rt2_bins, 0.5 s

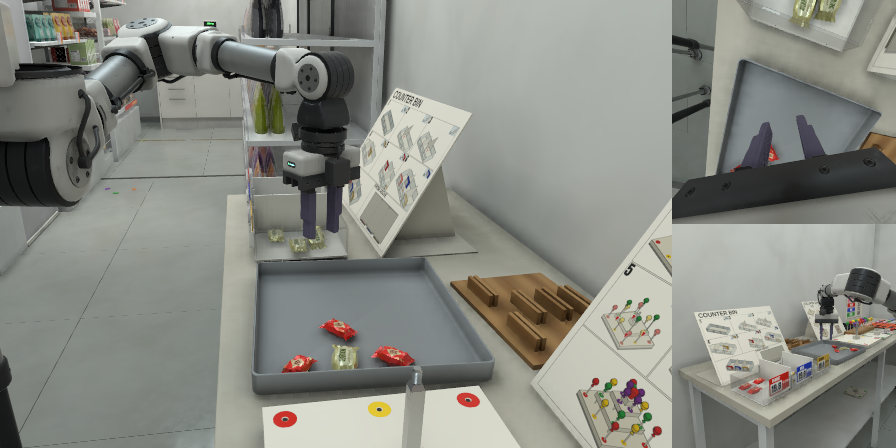R 607 -23 962, -1 1 -100, 97 23 0, 35. Base. Camera 274 -707 1247, 44 83 -35, 89 -46 2

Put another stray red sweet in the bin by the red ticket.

0 105 44 111 129 128 153 173 128 128 128
